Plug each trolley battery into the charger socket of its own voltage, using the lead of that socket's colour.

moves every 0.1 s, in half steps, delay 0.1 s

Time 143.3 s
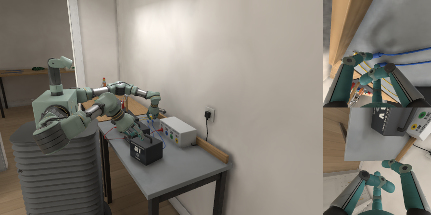C518 R473618485553582522576443531032t500529602i518511647m482511647e408582411 L482665666491591540521541411031t500472602i518490646m481489647e419595650

L498520501
hold
hold
hold
hold
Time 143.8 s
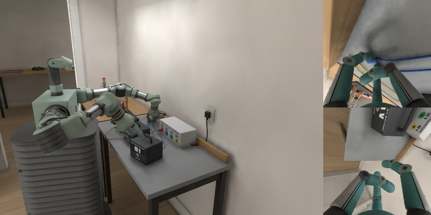C518 R473618485553582522576443531032t500529602i518511647m482511647e408582411 L482669666491591540521541411031t500472602i518490646m481489647e419598650

Li491505500m509505500
Li477513486m522513487
Li477513485m523513485
Li477512484m523513484
Li475506483m524507483
Li473501483m527502483
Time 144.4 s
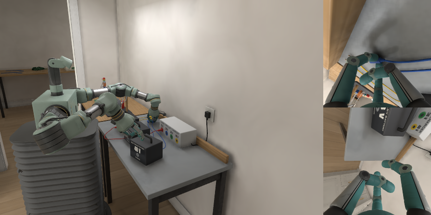C518 R473618485553582522576443531032t500528602i518511647m482511647e408582411 L482669666491591540521541411018t500472603i511501642m488500643e419598650

Li473499483
hold
hold
hold
L496482499
L496462495500502500500
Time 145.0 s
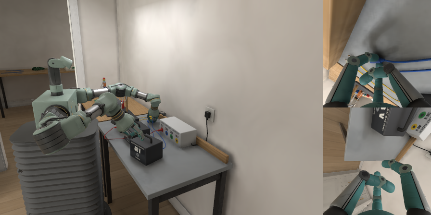C518 R473618485553582522576443531032t500528602i518511647m482511647e408582411 L482669666491591540521541411018t500472602i511501642m488499643e419598650

L498440484500510500500
L499424468500518500500
L503410448500532500500e492448503
L505400430500540500500e491440499
L508392419500548500500
